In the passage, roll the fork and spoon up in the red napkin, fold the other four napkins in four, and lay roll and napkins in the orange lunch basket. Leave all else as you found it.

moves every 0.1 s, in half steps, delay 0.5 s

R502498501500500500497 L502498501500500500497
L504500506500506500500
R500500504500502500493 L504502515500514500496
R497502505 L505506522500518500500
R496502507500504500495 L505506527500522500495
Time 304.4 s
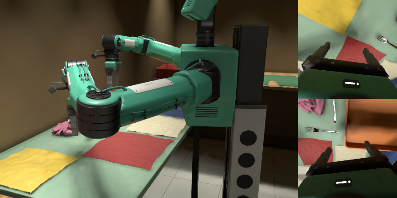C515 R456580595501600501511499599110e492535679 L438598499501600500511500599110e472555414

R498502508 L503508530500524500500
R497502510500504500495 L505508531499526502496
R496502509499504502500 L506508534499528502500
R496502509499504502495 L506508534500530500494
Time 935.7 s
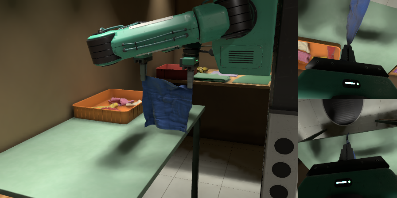C515 R544571549500600500465500406002e525527638 L494567568500600500464500407002e467522480

R486538455510500498500e482500442 L484540452511500496500e525536423
R486538455508500497500 L483538454508500497500
R485536454505500498500 L484536452506500496500
R484536452505500498500 L483536449505500498500
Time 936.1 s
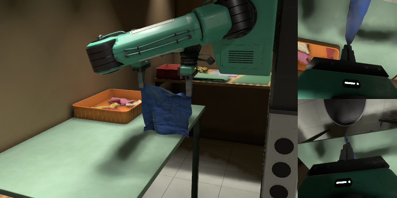C515 R541579543503600508464508407002e522530630 L492574562503600508463508407002e469526471

R484536447505500498500 L480538446505500498500
R485534446505500498500 L480536446505500498500
R483532449 L481534448505500498500
R485530454503500499500 L484530452505500498500
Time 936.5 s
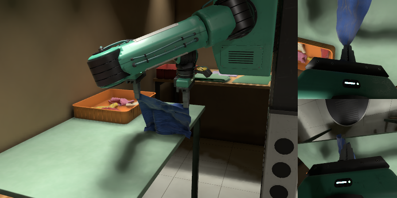C515 R538588533506599516464517408002e517529616 L488583551506599515464517408002e473533453

R487526458503500499500 L485526457
R488522465503500499500 L488522465503500499500
R493516474 L491518473
R497508487502500501500 L497510487502500501500
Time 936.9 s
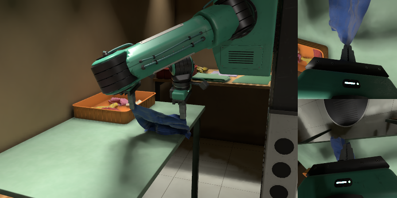C515 R534595523508598519465521409002e516533603 L483590541508598519464520409002e479534438

L502502496
hold
hold
hold
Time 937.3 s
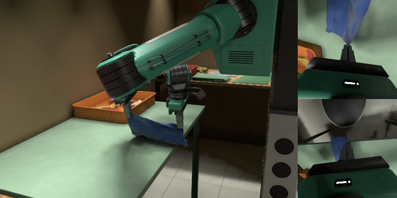C515 R530601513509597522465524409002e516535593 L479597530509597522465524410002e484534428

hold
hold
R494500499497500501500 L495500502
R485502499 L486502502497500501500
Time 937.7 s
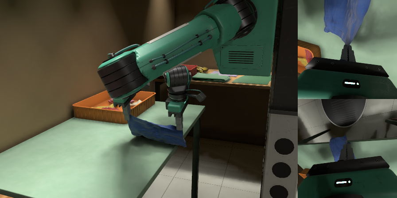C515 R529602512509597523465524410002e517536590 L479598529508597523465524410002e485534426

R478502500496500503500 L480502499496500500500
R478502496495500502500 L478502496495500502500
R480502490495500502500 L480500490495500502500
R485500486494500504500 L485498486495500502500
R488498483 L487498485495500502500
R490498484496500503500 L490498484496500503500
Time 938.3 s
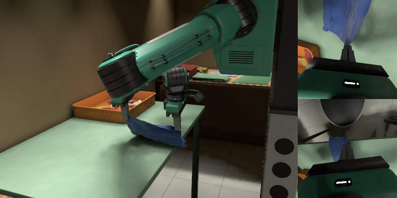C515 R527603512509597521465523409002e517536591 L477599529508597522464523409002e485534427

R495498491 L494498490
hold
hold
R502498501
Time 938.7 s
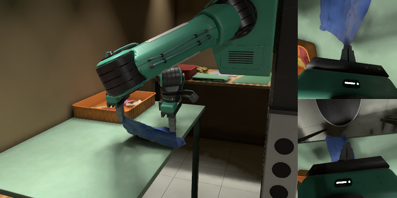C515 R523603510507598518465519408002e516535591 L473599527508598518464520409002e484533427

hold
hold
R504498502497500501500 L504498502497500501500
R506494510492500503500 L506494510492500503500
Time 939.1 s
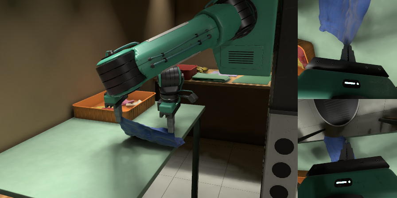C515 R521603507506598516464517408002e516535590 L471599525507598517464518408002e485532426

R509490518487500505500 L510488521486500506500
R511488523481500506500 L513486529480500508500
R510488525479502507500 L516486530476500508500
R512490526476502508500 L514488531475500510500
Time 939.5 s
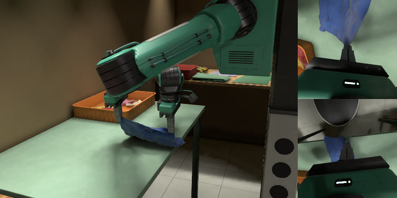C515 R521603507506598516464517408002e516535590 L471599525507598517464518408002e485532426

R512494526476500508500 L514492529477500511500
R512498526478500509500 L516498530478500509500
R512504526478500509500 L515502532476500508500
R513508529478500509500 L513506533476500508500
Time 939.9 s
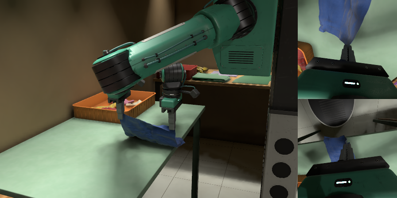C515 R522601511502600505464505407002e517535598 L472597529502600505464506407002e481533434

R513510529479500507500 L514510531478500509500
R511510523481500506500 L514510527482500509500
R509508518486500506500 L512508521486500506500
R506504510491500505500
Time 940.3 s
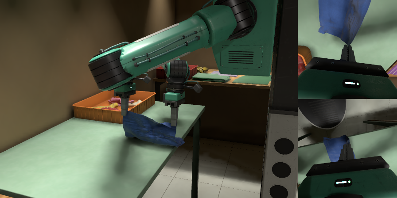C515 R525600516495599488464487408002e519538612 L475597536495599488464487408002e475534449

hold
L501498498500500500500
hold
hold
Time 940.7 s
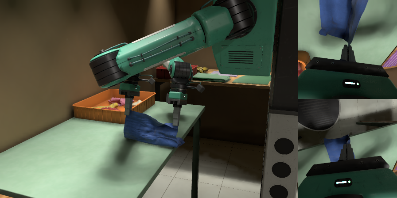C515 R527603522490596473465471411002e525542626 L477599542489596473465471411002e472536465

hold
R504504506496500503500 L505504507496500503500e495490520
R505510509492502503500 L509510513491502505500e491484536
R507512512489502504500 L511512519488502505500e490480551
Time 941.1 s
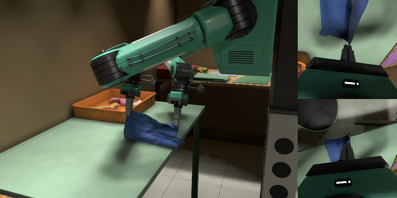C515 R527603522489595471465469412002e528543630 L478599543489595471465469412002e472536468

R509514513488502505500 L512514521487502505500e490476556
R509516513486502506500 L512514521487502505500e492476561
R509516513486502506500 L513516520487502505500e494476562
R508516515486502506500 L513516520487502505500e498478564
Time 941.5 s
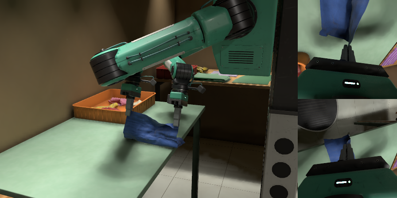C515 R527604523488594469465467412002e528543631 L478600544487594469466467412002e471535469

R509518513488502507500 L511516519488502507500e504490560
R507518512488502505500 L511518519488502505500e508504551
R507516508489502504500 L512520517489502504500e508500551
R506516510489502504500 L511522514491502505500e509494554
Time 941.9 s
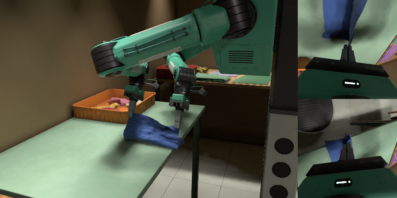C515 R528607525484591461465458416002e534547637 L480604548484590460465457417002e470531481

R506518510488500505500 L508524515490500506500e513500551
R506518510490500506500 L511526514490500506500e516516544
R507518508491502505500 L511526514491502505500e518522540
R505516507491502505500 L507524512491502505500e517518537
